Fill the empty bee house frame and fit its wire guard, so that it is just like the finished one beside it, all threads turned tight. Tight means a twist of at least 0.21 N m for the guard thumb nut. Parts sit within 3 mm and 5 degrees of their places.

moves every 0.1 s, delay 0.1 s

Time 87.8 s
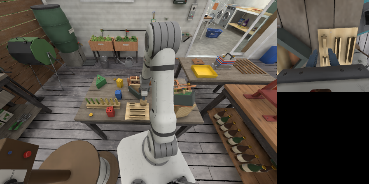C550 R512670373500600500500500400031e518531327 E483550

hold
hold
hold
R499505500
R500510500
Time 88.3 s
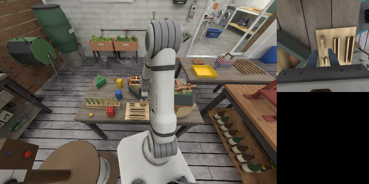C550 R512670372500600500498500400031e518530326 E483550

R500516500
R500520500
R500518500
R500513500
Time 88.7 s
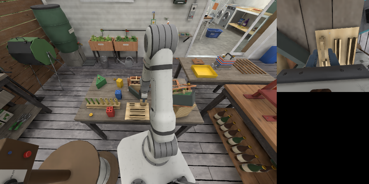C550 R512676372500600500498500400031e517534332 E483550

R500507499
hold
R500500500
R500499500500501500469
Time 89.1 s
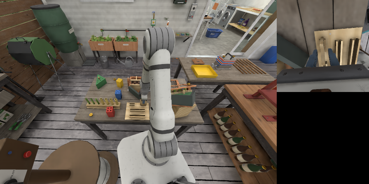C550 R512680371500600500498500400031e517536335 E483550

hold
R500500500
hold
hold
